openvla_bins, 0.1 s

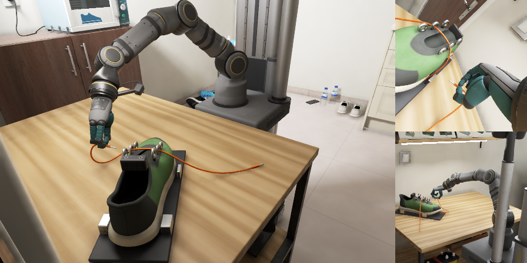R -219 37 592, -4 95 30, -3 30 -95, 0, tips 15 32 90, 16 46 92, 6 36 60. Base. Camera 1193, -4 -87 -48

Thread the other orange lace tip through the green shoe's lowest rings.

124 136 138 132 133 127 0 128 128 128 128 128 128 128 128 128 128 128 128
